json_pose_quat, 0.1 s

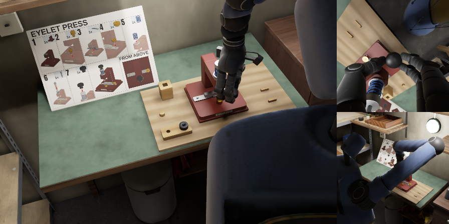R 543 131 148, -1 0 -100, -91 42 1, 32, tips 0 -28 176, 15 28 178, -15 26 178. Base. Camera -296 183 932, 68 13 -72, 9 -99 -9
{"arm": {"position": [0.543, 0.131, 0.148], "rotation": [0.002, 0.537, -0.844, -0.003], "gripper": 0.032, "thumb": [0.000, -0.028, 0.176], "index": [0.015, 0.028, 0.178], "middle": [-0.015, 0.026, 0.178]}, "base": [0.000, 0.000, 0.000]}

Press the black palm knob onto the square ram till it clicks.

{"arm": {"position": [0.549, 0.131, 0.183], "rotation": [0.001, 0.601, -0.799, 0.000], "gripper": 0.017, "thumb": [0.000, -0.001, 0.165], "index": [0.015, 0.006, 0.171], "middle": [-0.015, 0.005, 0.171]}}
